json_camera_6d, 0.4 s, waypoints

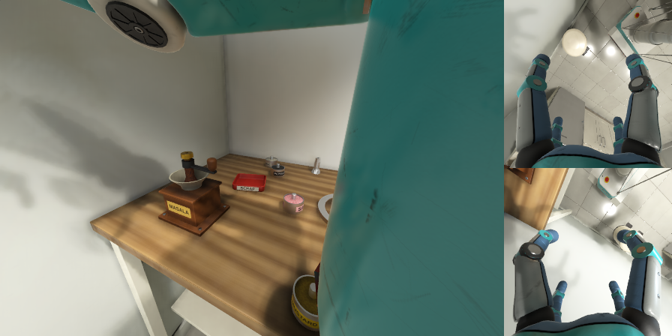R -368 -49 130, 0 92 38, -62 30 -73, 107, tips 0 -60 123, 60 0 123, 0 60 123, -60 0 123. L -461 114 -363, 0 92 38, 51 -33 79, 126, tips 0 73 123, 73 0 123, 0 -73 123, -73 0 123. Base. Head -59 22. Camera 1157, 0 -92 -38
{"right": {"position": [-0.368, -0.049, 0.130], "rotation": [0.785, 0.239, -0.571, -0.619, 0.300, -0.726], "gripper": 0.107, "thumb": [0.000, -0.060, 0.123], "index": [0.060, 0.000, 0.123], "middle": [0.000, 0.060, 0.123], "ring": [-0.060, 0.000, 0.123]}, "left": {"position": [-0.461, 0.114, -0.363], "rotation": [-0.858, -0.196, 0.475, 0.514, -0.328, 0.793], "gripper": 0.126, "thumb": [0.000, 0.073, 0.123], "index": [0.073, 0.000, 0.123], "middle": [0.000, -0.073, 0.123], "ring": [-0.073, 0.000, 0.123]}, "base": [0.000, 0.000, 0.000], "head": [-1.031, 0.392]}

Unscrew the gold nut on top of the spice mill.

{"right": {"position": [-0.325, -0.058, 0.183], "rotation": [0.568, 0.323, -0.757, -0.823, 0.214, -0.527], "gripper": 0.082, "thumb": [0.000, -0.051, 0.123], "index": [0.043, 0.000, 0.123], "middle": [0.000, 0.043, 0.123], "ring": [-0.043, 0.000, 0.123]}, "left": {"position": [-0.461, 0.114, -0.363], "rotation": [-0.858, -0.195, 0.476, 0.514, -0.328, 0.793], "gripper": 0.126, "thumb": [0.000, 0.073, 0.123], "index": [0.073, 0.000, 0.123], "middle": [0.000, -0.073, 0.123], "ring": [-0.073, 0.000, 0.123]}, "base": [0.000, 0.000, 0.000], "head": [-1.029, 0.393]}
